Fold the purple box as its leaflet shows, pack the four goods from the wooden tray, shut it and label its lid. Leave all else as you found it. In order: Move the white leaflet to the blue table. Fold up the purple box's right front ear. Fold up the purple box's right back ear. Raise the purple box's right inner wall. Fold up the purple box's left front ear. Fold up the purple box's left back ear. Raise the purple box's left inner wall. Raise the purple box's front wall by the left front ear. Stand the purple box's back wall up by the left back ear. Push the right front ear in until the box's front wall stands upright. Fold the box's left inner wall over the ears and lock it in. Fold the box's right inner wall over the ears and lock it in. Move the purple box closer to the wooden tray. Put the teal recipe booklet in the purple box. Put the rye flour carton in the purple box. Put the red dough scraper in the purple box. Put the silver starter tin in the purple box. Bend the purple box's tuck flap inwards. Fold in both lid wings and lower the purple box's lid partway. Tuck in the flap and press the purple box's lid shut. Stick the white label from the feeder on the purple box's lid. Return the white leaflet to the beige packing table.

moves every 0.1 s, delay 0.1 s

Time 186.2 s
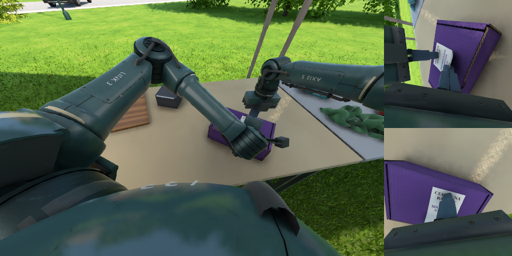C549 R561597348500600500600500501000e589526279 L552593330538561569470579446000e475532334 E526549

L500498500
L500497501500500500513
hold
L500498500
hold
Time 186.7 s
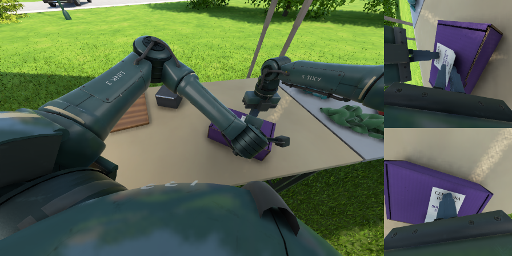C549 R561597348500600500600500501000e589526279 L553593330538561569470579446013e475531334 E526549

L499499497
L494497489
L488494482499500501500
L480491485496500502500e489489503
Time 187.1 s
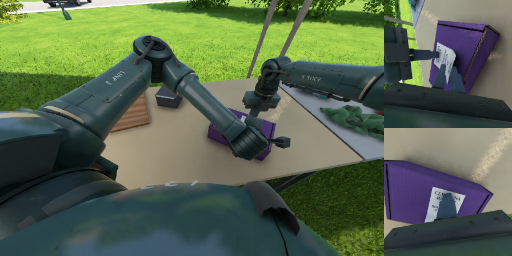C549 R561597348500600500600500501000e589526279 L551592328538561569470579446013e475531334 E526549

L472488492492500504500
L465485500487500507500
L461484507484500509527
L460485512484500509500
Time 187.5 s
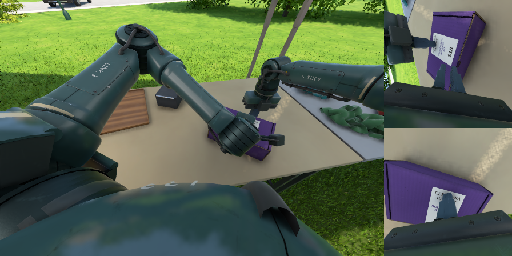C549 R561597348500600500600500501000e589526279 L539586324534571561465570438013e465525337 E526549

L461488516484500509500
L462491522484499509500
L463494526484499509500
L464495527484500508500
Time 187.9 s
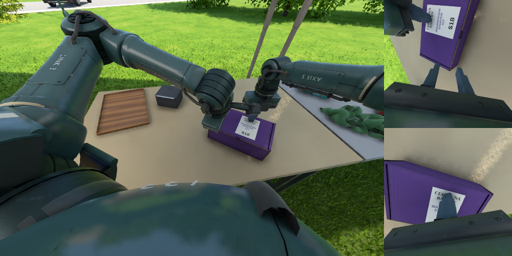C549 R561597348500600500600500501000e589526279 L522581331523588542457548423040e440521337 E526549

L466495525485500508500
L479496515491500505500
hold
hold
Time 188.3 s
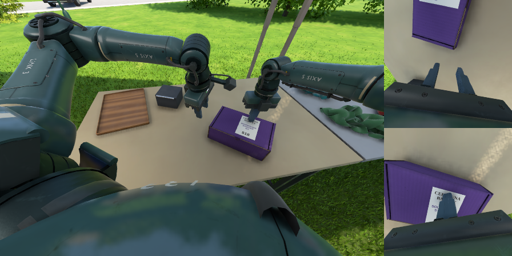C549 R561597348500600500600500501000e589526279 L509578340513596523453526415040e426523334 E526549

L500501500
R500502499
R497497495
R494492489
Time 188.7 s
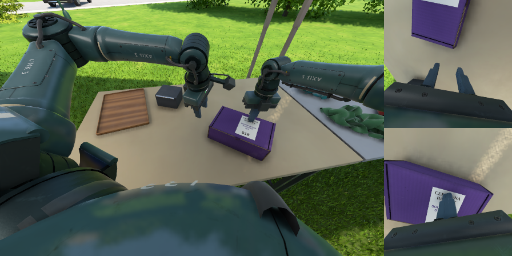C549 R561597348500600500600500501000e589526279 L508579340513597523453526416040e426523334 E526549

R490493482
R487499477
R491503484
R497505495
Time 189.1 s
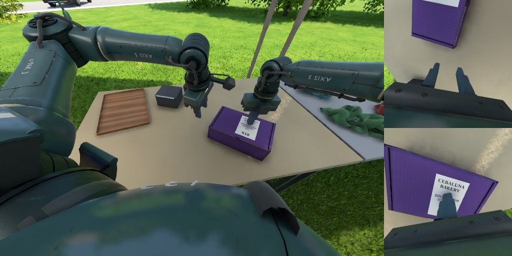C549 R557595340500600500600500501000e593522276 L508579340513597523453526416040e426523334 E526549

R500507500
R500507500
R500504500
hold
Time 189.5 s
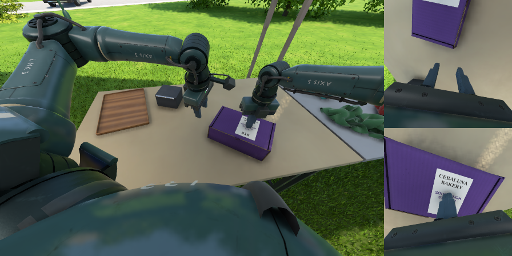C549 R556597339500600500600500501000e593522276 L508579340513596523453526416040e426523334 E526549

hold
hold
R497497495
R494493489
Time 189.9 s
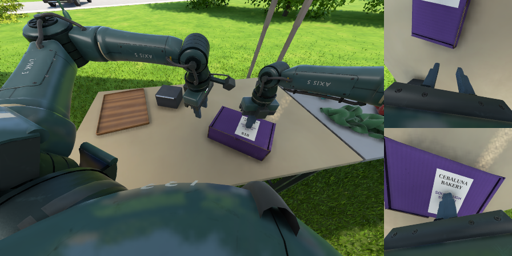C549 R556597339500600500600500501000e593523276 L508579340513596523453526416040e426523334 E526549

R490494482e505488494
R488499479e505489494
R492503486
R497506495
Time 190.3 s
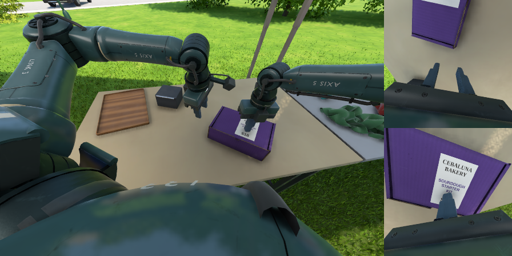C549 R552596332500600500600500501000e595519274 L508579340513596523453526416040e426523334 E526549

R500507500
R500507500
hold
hold
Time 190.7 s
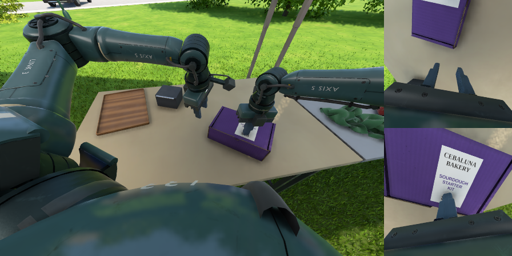C549 R551598331500600500600500501000e595519274 L508579340513596523453526416040e426523334 E526549

hold
R500492500
R502481498499499500540
R510474493500497500540
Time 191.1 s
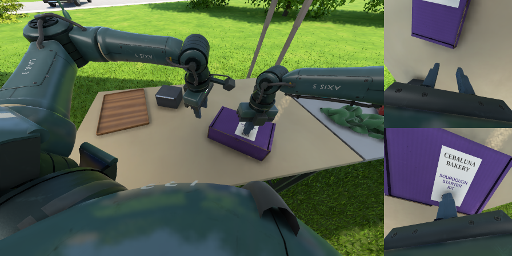C549 R551595330500600500600500501000e595519273 L508579340513597523453526416040e426523333 E526549

R519475487500495500540
R527478482500493500537
R531480479500491500500
R532479478500491500500
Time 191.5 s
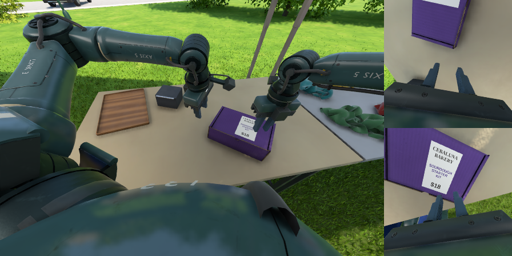C549 R561585324500600500599500510030e603513266 L508579340513596523453526416040e426523333 E526549

R532479477499491500500
R532480477499491500500
R530482479499491500500e517494470
R518489487e509495481 Le501497500
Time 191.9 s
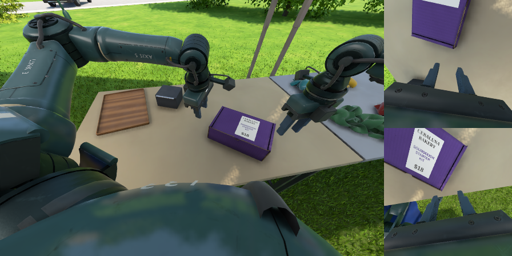C549 R577575313500600500597500526044e615509249 L508579340513597523453526416040e426523334 E526549

hold
R501500500500500500500
hold
hold
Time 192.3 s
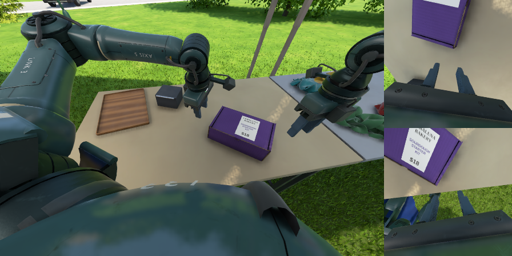C549 R578574312500600500596500527044e616509247 L508579340513596523453526416040e426522333 E526549

L500499500
R499495501e499495501 L500495500e500495500
R500487500e499487501 L500487500e500487500
R500480500e500481500 L500480500e500481500
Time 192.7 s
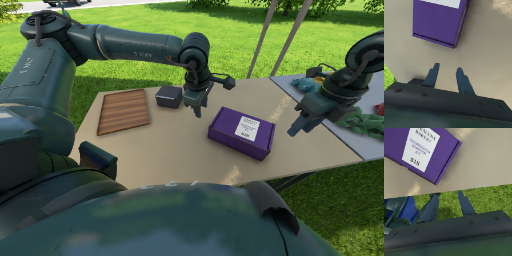C549 R578573312500600500596500527044e616508247 L508578340513597523453526416040e426521333 E526549

R500476500e500478500 L500476500e500478500
R500475500e500477500 L500476500e500477500
R500476500e500477500 L500477500e500477500
R500480500e500479500 L500480500e501479500
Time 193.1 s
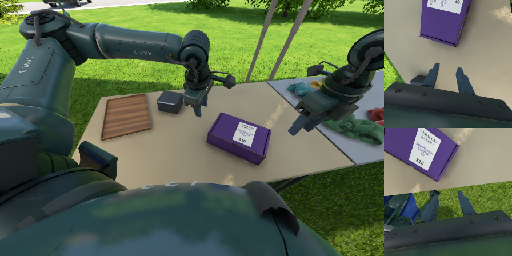C549 R578572312500600500596500527044e616510247 L508577340513596523453526416040e426523333 E526549

R500487500e500482501 L500486500e501483501
R500495500 Le500490500
hold
R500499500 L500499500
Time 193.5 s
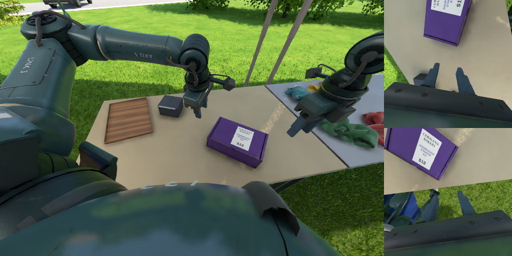C549 R578574312500600500596500527044e616509247 L508579340513597523453526416040e426521333 E526549

R500496500e500497500 L500496500e500499500
R500496500e500496501 L500496500e500498501
R500497500e500496501 L500497500e501496500
R500497500e500496500 L500497500
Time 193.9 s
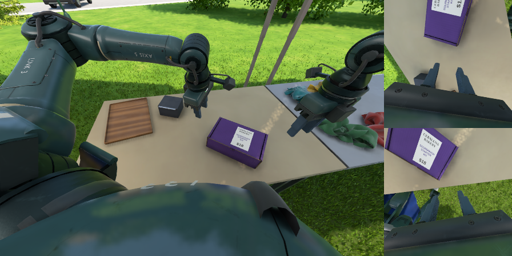C549 R578574312500600500596500527044e616509247 L508579340513597523453526416040e426522333 E526549

R500496500e500496500 L500495500
R500495500e500495500 L500495500
R500495500e500495500 L500495500
R500495500e500496500 L500496500
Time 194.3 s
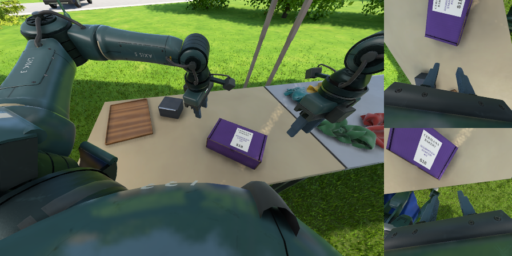C549 R578574312500600500596500527044e616509247 L508579340513596523453526416040e426522333 E526549

R500496500e500496500 L500496500
R500496500 L500496500
R500497500 L500497500
R500497500e500497500 L500497500e501498500
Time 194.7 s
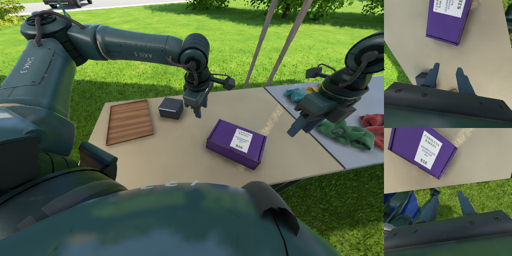C549 R578574312500600500596500527044e616509247 L508579340513596523453526416040e426522333 E526549

Le501497500
R500499500 L500499500
hold
hold
hold
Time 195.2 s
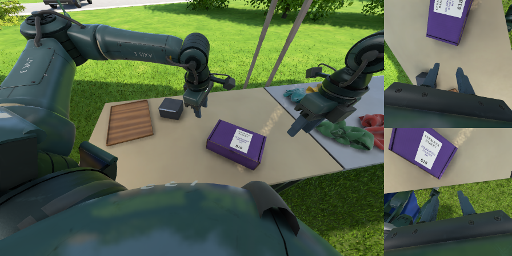C549 R578574312500600500596500527044e616509247 L508578340513596523453526416040e426521333 E526549

B499498506
B497494517
B495488532
B493483545
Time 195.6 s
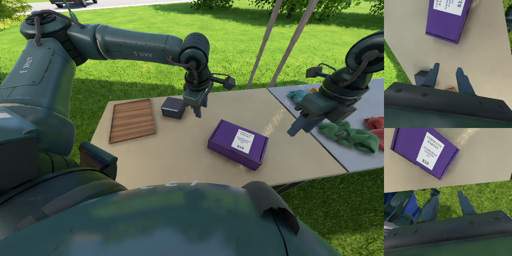C549 R578574312500600500596500527044e616509246 L508578340513597523453526416040e427521335 E526549

B491480556
B490477564
L500500500 B489475569
B489473571
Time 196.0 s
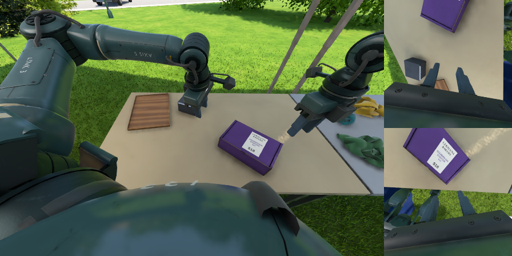C549 R578573312500600500596500527044e616509245 L508578340513596523453526416040e428521336 E526549

B490474570
B490476567
B491478561
B492481551
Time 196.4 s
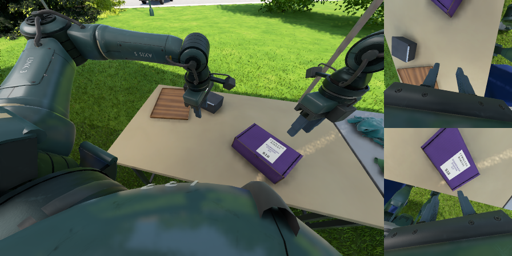C549 R578574312500600500596500527044e615509245 L508578340513596523453526416040e428521336 E526549

B494486539
B496491525
B498496511
hold
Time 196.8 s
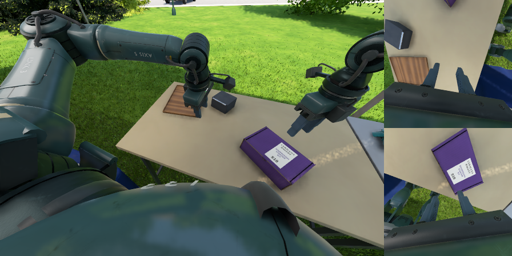C549 R578574312500600500596500527044e616509247 L508578340513596523453526416040e426521334 E526549

hold
hold
hold
L476499495498499501504
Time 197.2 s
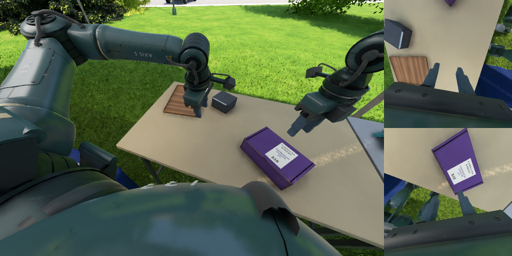C549 R578574312500600500596500527044e616509247 L508578340513596523453526416040e426521333 E526549

L452498489496498502500
L443497487496498502500
L443497487496499502500
L444497488496498502500
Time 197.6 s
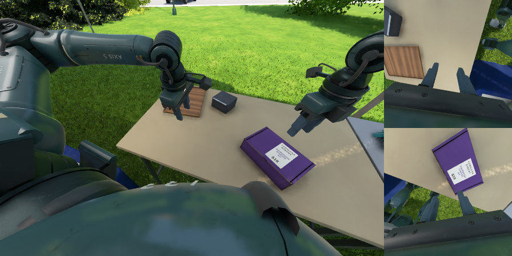C549 R578573312500600500596500527044e616509247 L489578336510598518455521413044e411524327 E526549

L443498488495498503500
L443498487495498503500
L444497487496498503500
L444497488496498503500
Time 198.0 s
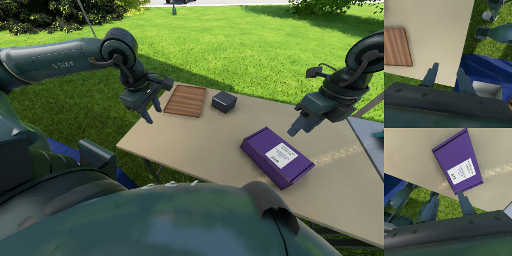C549 R578574312500600500596500527044e616509247 L464576331507599512457514411044e390531310 E526549

L443498488495498502500
L442498487495498502500e479525448
L443497487496498503500
L443498487496499503500e489516451
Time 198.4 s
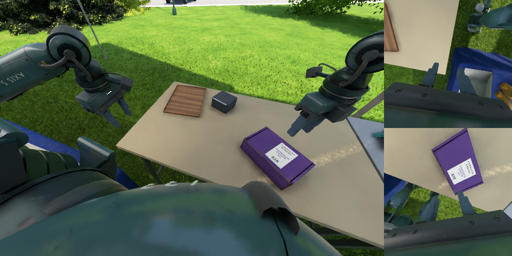C549 R578574312500600500596500527044e616509247 L439575325504600506459507409044e377541287 E526549

L443498488495498503500e491500451
L442497488495498503500e493487450
L442496487496498503500e497476451
Re500499500 L442496487496498503500e500469454
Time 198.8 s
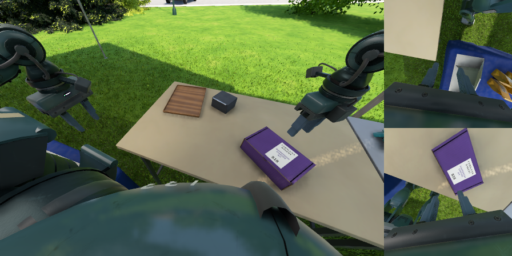C549 R578573312500600500596500527044e616509247 L414574320500600499461499408044e373543265 E526549

L443497488496498503500e504463460
L443497488496498503500e508459468
L443496488495498503500e508467478
L444496487495498502500e505486486
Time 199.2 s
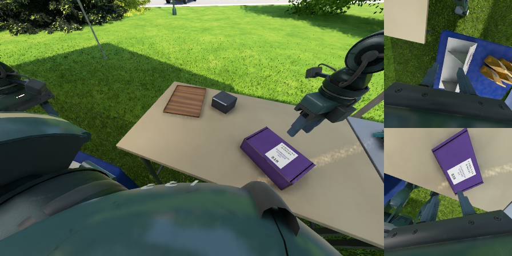C549 R578574312500600500596500527044e616508247 L389573315497600492465491407044e374527247 E526549

L444497487496498502500
L444498487496498502500
L444497487495498503500
L445497487495499502500
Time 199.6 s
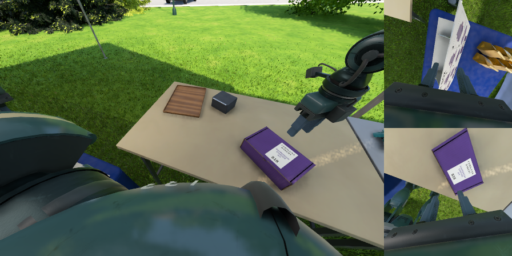C549 R578574312500600500596500527044e616509247 L365571309496599485468484407044e376522242 E526549

L449498488496499502500e501487509
L468499493e501488507
L490499498499500501500
hold
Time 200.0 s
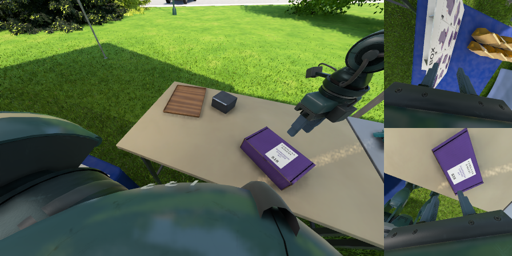C549 R578573312500600500596500527044e616509247 L347570305494598480469480407044e377518245 E526549

L501501501
hold
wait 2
L500501501
hold
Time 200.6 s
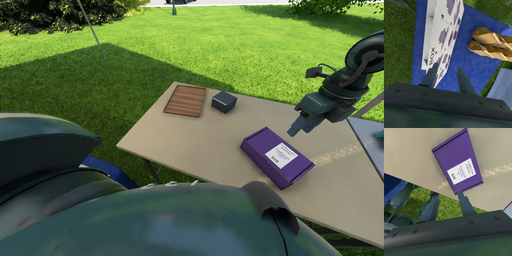C549 R578574312500600500596500527044e616509247 L347571305494598480469479407044e376518245 E526549

L500500501
hold
hold
L504506511493500503492
L508512523486501505500e498486543
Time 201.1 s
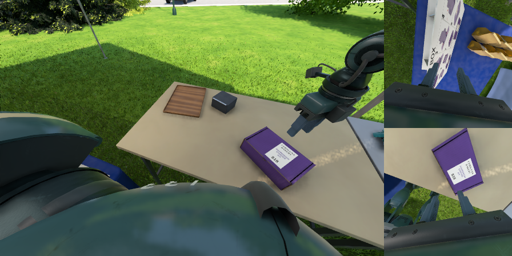C549 R578574312500600500596500527044e616509247 L347571306493598479470478407044e376518246 E526549

L509515529484501506500e501482555
L509515526484501505490e503492552
L506517515488501504500e501504537
L501519504493501503500
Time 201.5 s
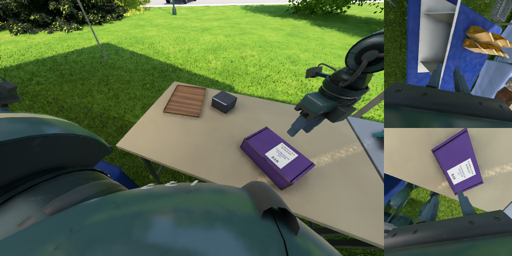C549 R578574312500600500596500527044e616509247 L351578317485589457470454416026e376513267 E526549

L498521495497500501500
L496522490
L496523488
L496521488
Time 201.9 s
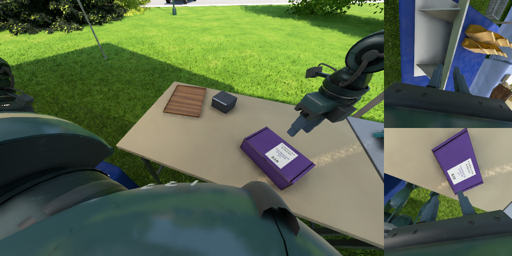C549 R578574312500600500596500527044e616509247 L350587315484587453471450418026e376515271 E526549

L498512493
L499504498
hold
L500500500
hold
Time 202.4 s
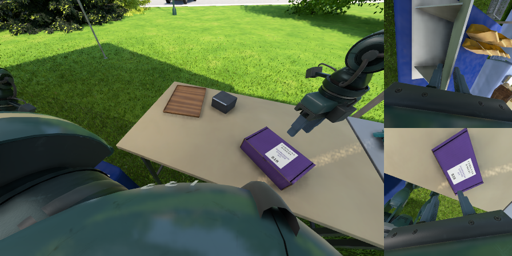C549 R578574312500600500596500527044e616509247 L350592312484587453471450418026e376515270 E526549

hold
L500499500
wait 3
L500500500500500500493
hold
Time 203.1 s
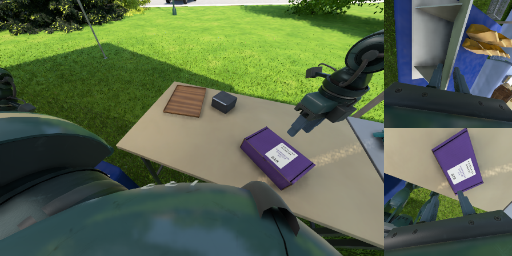C549 R578574312500600500596500527044e616509247 L350592312484587453471450418026e376515270 E526549

L500500500500500500493
L500500500500500500493
hold
L500500500500500500496
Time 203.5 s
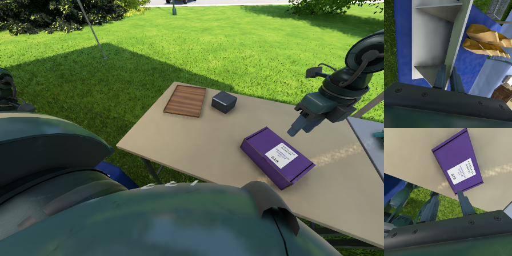C549 R578574312500600500596500527044e616509247 L350592312484587453471450418012e376515270 E526549

hold
L500500500500500500497
hold
hold
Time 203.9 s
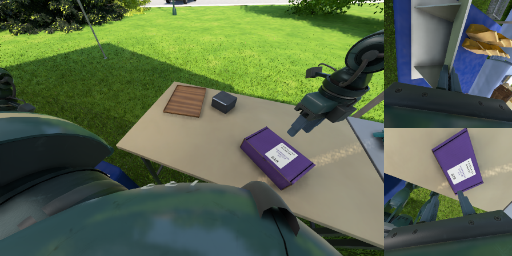C549 R578574312500600500596500527044e616509247 L350592312484587453471450418003e376515270 E526549

L500497500
L500490500
L500483500
L500481499
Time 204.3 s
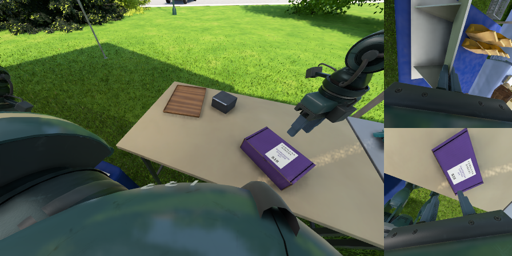C549 R578574312500600500596500527044e616509247 L350588312484587453471451418003e376514269 E526549

L500485500
L500492500
L500498500
hold
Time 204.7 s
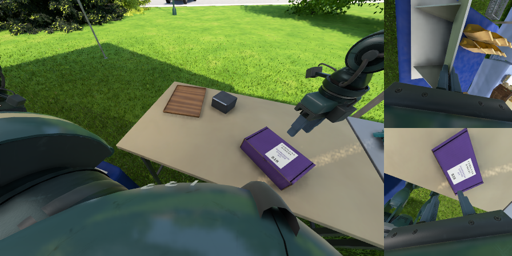C549 R578574312500600500596500527044e616509247 L350584312484587453471451418003e377513268 E526549

hold
L523492507502500500500e500500495
L547486514505500499500e500499492
L557483517506501497500
L558483517505500497500e502494501
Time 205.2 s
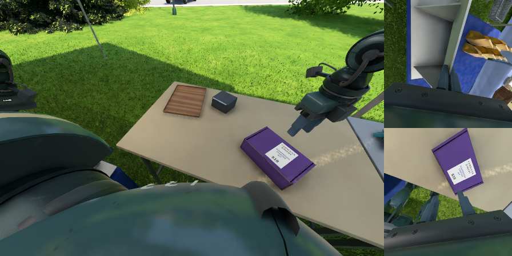C549 R578573312500600500596500527044e616509247 L362580316484589458471455416003e377512266 E526549

L560485518505500498500e503492508
L560487518504500498500e502496513
L557489516503500498500e504496519
L553491515e506494523
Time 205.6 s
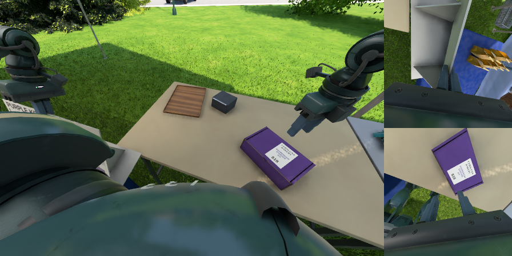C549 R578574312500600500596500527044e616509247 L388574323487593465469462413003e377510269 E526549

L553492515501501499500e506498528
L555493515e508498532
L556493515501500499500e511497534
L555494515e510509537
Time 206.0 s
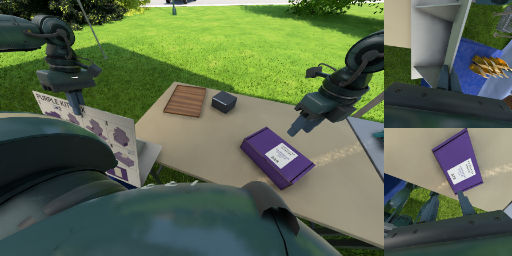C549 R578574312500600500596500527044e616509247 L411571329487593466469464412003e381509281 E526549

L549495513500500498500e509517536
L541496511500500498500e513500528
L537495511501500499500e523473521
L544494513e534462523
